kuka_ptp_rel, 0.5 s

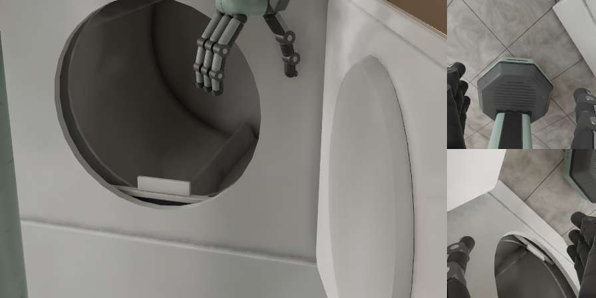R joints 10 112 -76 127 -23 -14 9, 166 -516 697, 1 -2 -100, -3 100 -2, 118, tips 0 -69 146, 23 67 147, 0 67 147, -23 67 147. L joints 12 0 -46 105 21 -115 116, 410 -19 712, 0 0 -100, 0 -100 0, 126, tips 0 76 145, 23 -74 147, 0 -74 147, -23 -74 147. Torso joints 650. Camera -710 -12 950, 83 -44 -34, -47 -88 0

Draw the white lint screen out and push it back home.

R: PTP_REL {A1 -1.06, A2 -11.43, A3 3.10, A4 3.22, A5 -3.60, A6 -19.98, A7 -5.22}
R: GRIP(86.2)
R: SET_thumb({thumb_x 0.0, thumb_y 9.5, thumb_z 0.1})
R: SET_index({index_x 0.0, index_y -16.4, index_z -0.2})
R: SET_middle({middle_x 0.0, middle_y -16.4, middle_z -0.2})
R: SET_ring({ring_x 0.0, ring_y -16.4, ring_z -0.2})
